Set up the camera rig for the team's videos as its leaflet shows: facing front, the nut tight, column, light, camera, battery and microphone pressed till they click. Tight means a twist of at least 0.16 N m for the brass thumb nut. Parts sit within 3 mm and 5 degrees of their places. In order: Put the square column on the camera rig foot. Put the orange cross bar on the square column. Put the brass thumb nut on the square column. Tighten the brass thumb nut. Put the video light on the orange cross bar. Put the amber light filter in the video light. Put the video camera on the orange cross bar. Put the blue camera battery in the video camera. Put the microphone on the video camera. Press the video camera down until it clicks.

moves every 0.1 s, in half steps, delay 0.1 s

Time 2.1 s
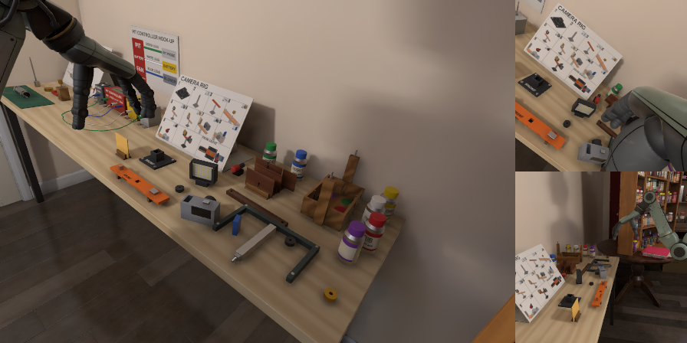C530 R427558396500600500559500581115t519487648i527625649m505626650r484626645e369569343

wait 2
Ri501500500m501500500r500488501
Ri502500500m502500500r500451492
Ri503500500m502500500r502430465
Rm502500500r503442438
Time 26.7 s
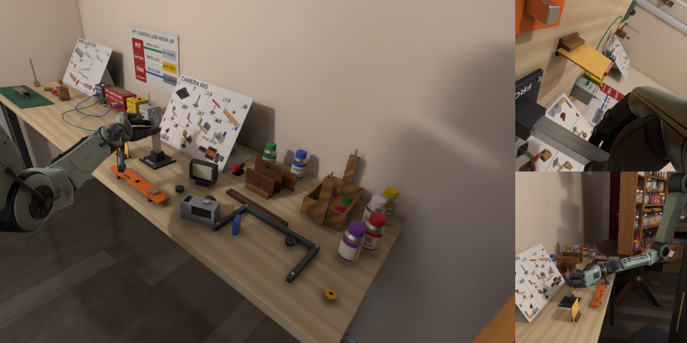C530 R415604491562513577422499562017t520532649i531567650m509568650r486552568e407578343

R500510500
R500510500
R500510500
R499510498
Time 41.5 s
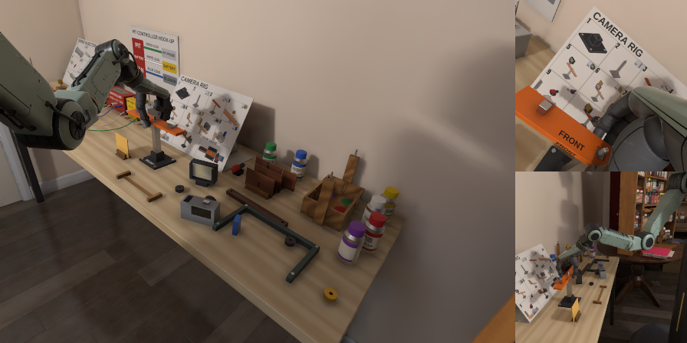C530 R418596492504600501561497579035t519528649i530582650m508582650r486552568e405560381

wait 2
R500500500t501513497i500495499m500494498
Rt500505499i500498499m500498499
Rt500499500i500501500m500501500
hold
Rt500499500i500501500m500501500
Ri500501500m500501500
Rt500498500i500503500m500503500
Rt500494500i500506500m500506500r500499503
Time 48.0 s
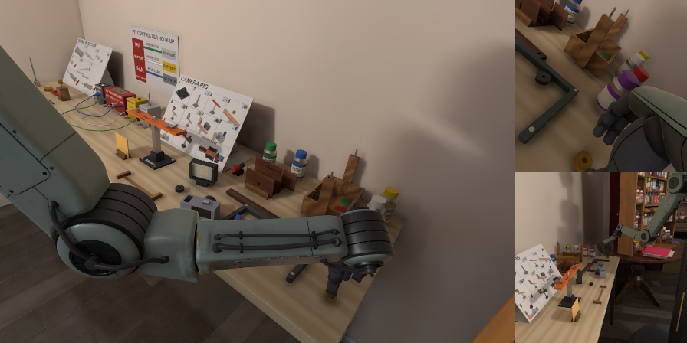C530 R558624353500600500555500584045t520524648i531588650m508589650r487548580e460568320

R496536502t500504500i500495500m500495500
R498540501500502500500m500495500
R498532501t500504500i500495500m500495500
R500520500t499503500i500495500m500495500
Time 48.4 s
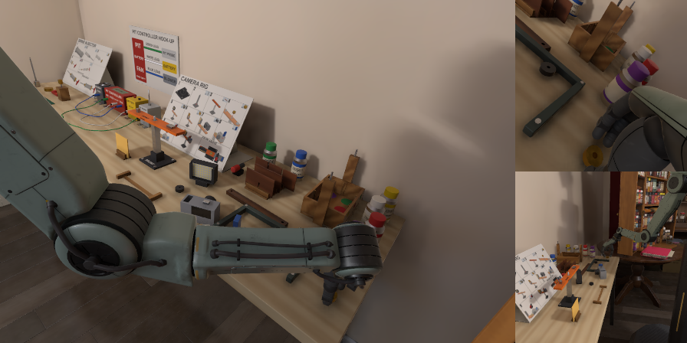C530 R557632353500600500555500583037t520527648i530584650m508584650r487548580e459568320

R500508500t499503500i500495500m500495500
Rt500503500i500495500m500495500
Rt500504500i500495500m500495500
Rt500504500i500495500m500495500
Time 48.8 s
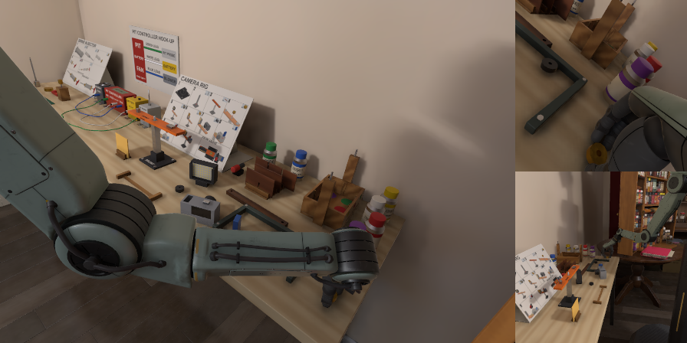C530 R557633353500600500555500583028t519531648i531578650m508577650r487548580e459568320

Rt500504500i500495500m500495500
Rt500499500i500495500m500499500
Rt500503499i500499499m500498499
Rt501510498i499497499m500496498r500500497
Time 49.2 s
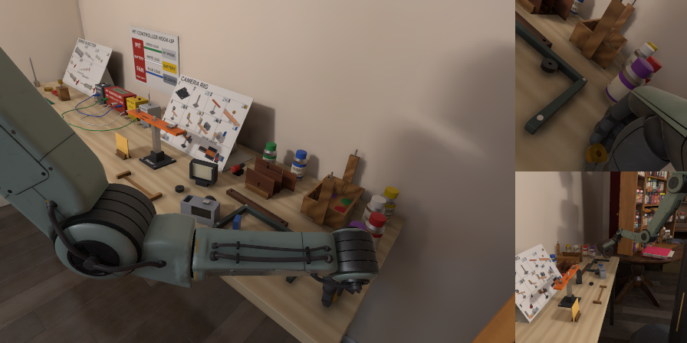C530 R557633353500600500555500583024t519531649i531573650m508575650r487548580e459568320

Rt501513497m500495497r500500496
R499490503i499496499m500495498
R498480508500498500500i500495499m500494498r500500496
R491468530500492500500i500494498
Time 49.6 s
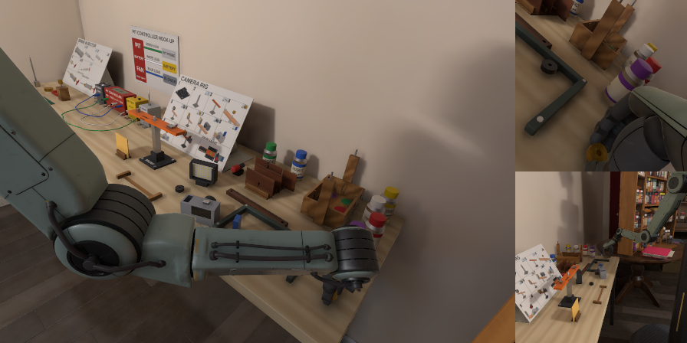C530 R557632354500600500555500583021t520534648i530574650m508575650r487548576e459568320

R483460553502486499500i499494498m499493498r500500497
R472456579502478499500t501513497i499494498m499492497r500501497
R460456597501474502500t501514497i499494498r500501497
R453458606501472502500t501516496i499493498m500492497r500501497
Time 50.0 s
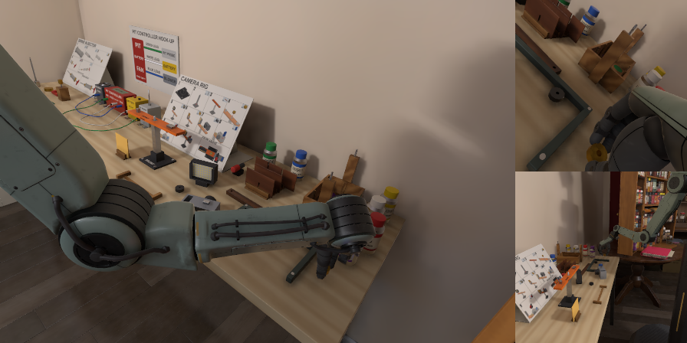C530 R552623367501600501544499590021t520534648i531573650m508574650r487549572e458569324

R447460604501470502500r500501497
R441458601501468502500
R436458599501468502500r500501498
R431460595501468502500
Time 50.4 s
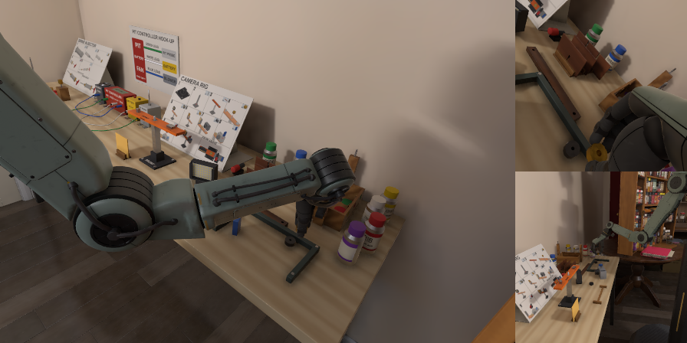C530 R540614390500600500522500597020t520534648i531573650m508574650r487550568e457568332

R425460593501468502500
R421458589501468502500
R415458583501468502500
R411460576501468502500
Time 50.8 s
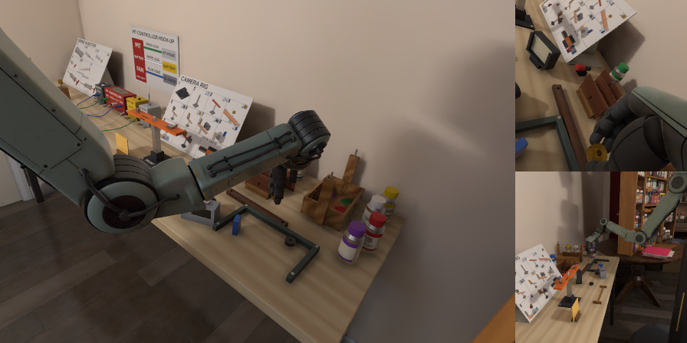C530 R525606408500600500501500600020t520534648i531573650m508574650r487551568e455568340

R408460573501468502500
R403460569499466503500
R400462564498466501500
R398462560500466500500
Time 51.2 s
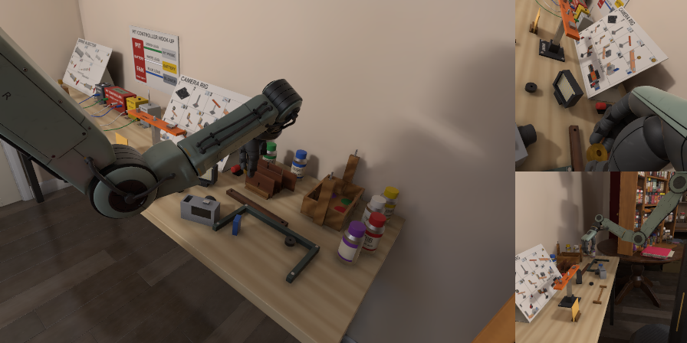C530 R502597425500600500473501596020t520534648i531573650m508574650r487551568e451567348

R397462558500466500500
R407468567498466501500
R418476579499466503500
R427484592499466503500
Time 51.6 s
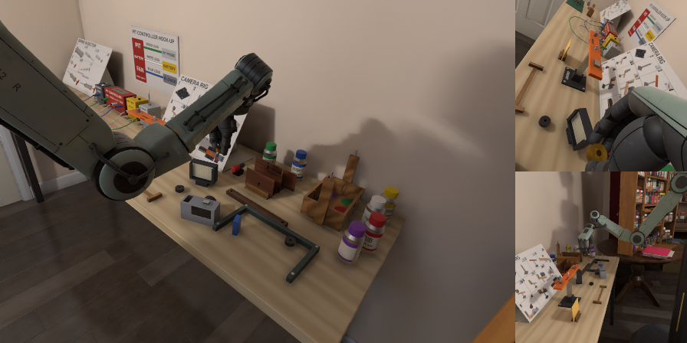C530 R481589440501600499449502586020t520534648i531573650m508574650r487551568e447565357

R432488601501468502500
R429490600503468501500
R422490595503468501500
R415488590503470501500
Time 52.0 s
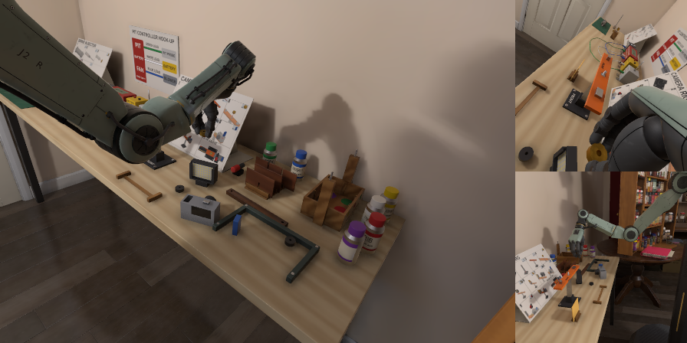C530 R467587458501600498432502573020t519534648i531573650m508574650r487551568e446556373

R410490586503470501500
R403492578503470501500
R400490571503472501500
R396490564503472501500
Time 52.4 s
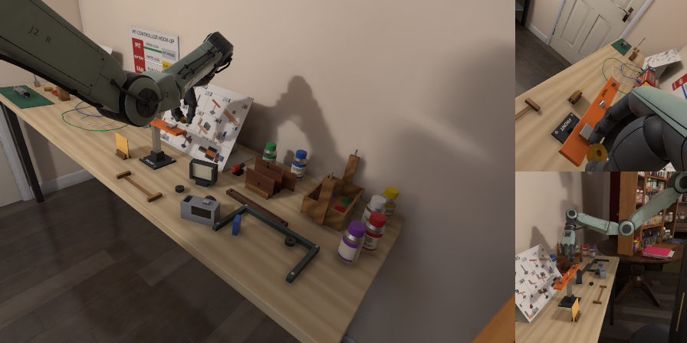C530 R444585479501600499415501552020t519534648i531573650m508574650r487551568e440545389

R394492556503472501500
R405498543501476502500
R424506532501482502500
R453510519503490501500
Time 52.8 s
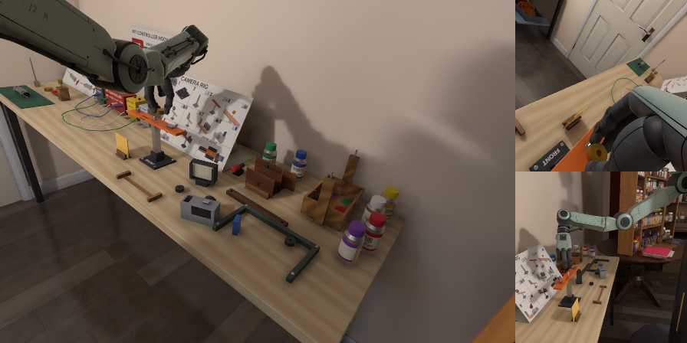C530 R422584490501600499406501535020t519534648i531573650m508574650r487551568e432533401

R479510507503494501500
R494506501
hold
hold
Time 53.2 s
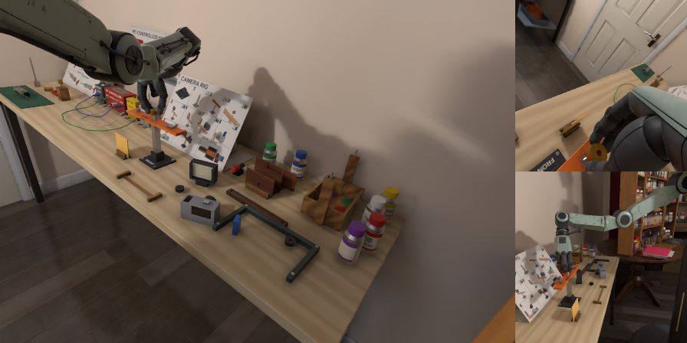C530 R417586492500600500405500531020t519534648i531573650m508574650r487551568e428529404

hold
R502500499
R504502498
R503504496
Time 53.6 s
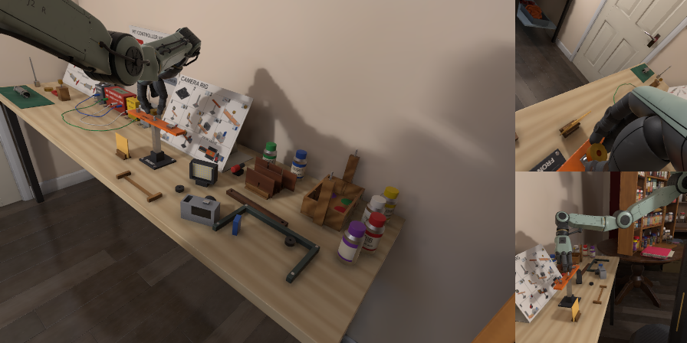C530 R418586492500600500405500531020t519534648i531573650m508574650r487551568e429530404

R501506497t502515496r500501500
R500508500
R500510500
R500510500
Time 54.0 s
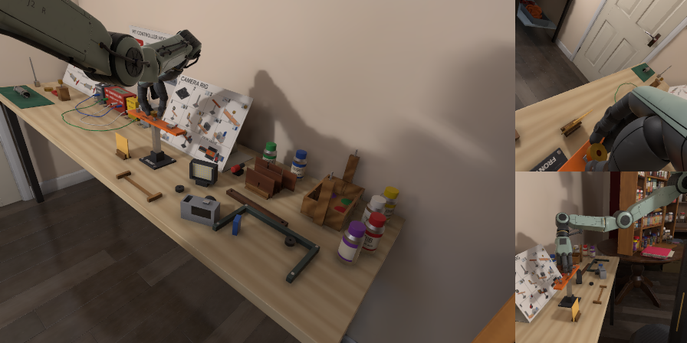C530 R418588492500600500405500531020t520534648i531573650m508574650r487552567e429530403

R500510500
R500508500
R500508500
R500508500
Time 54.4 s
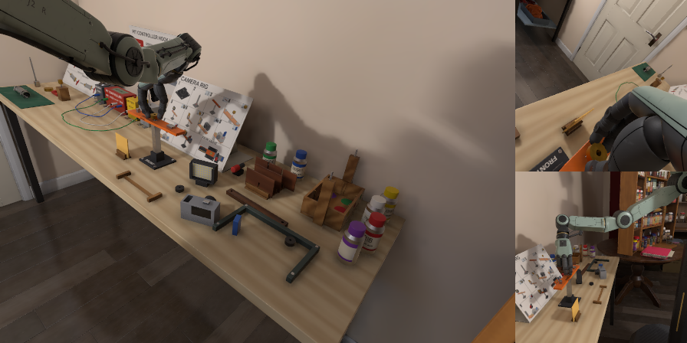C530 R418590492500600500405500531020t520534648i531573650m508574650r487552568e429530404

R500500500
hold
R500500500
hold
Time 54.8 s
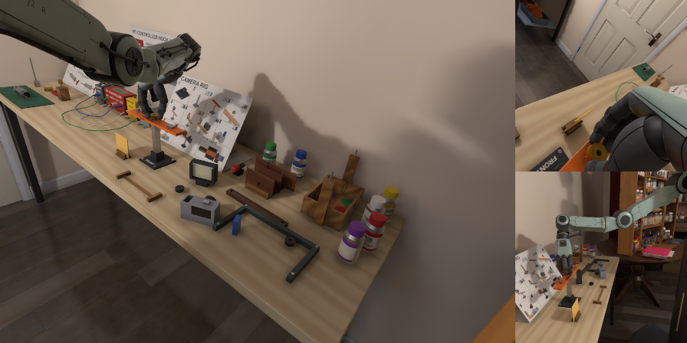C530 R418590492500600500405500531020t520534648i531573650m508574650r487552568e429530404

hold
hold
R502500499500520500500
R502500499500538500500
R500500500502544499500
